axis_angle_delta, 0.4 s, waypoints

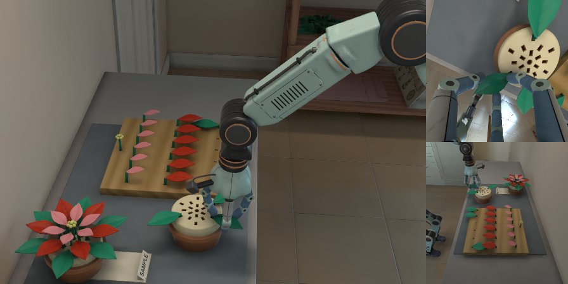R 537 -14 106, 7 -2 -100, 3 -100 2, 43, tips 0 -33 147, 25 14 146, -24 13 147. Base. Camera 514 913 976, 5 -81 -59, -100 -7 2

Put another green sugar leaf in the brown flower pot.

position: 0.0 0.0 0.4; rotation: 0.83 0.49 -0.26 0.4; gripper: 4.6; thumb: 0.0 -0.2 0.0; index: 0.2 0.1 0.0; middle: -0.2 0.1 0.0
base: -0.1 0.0 0.0
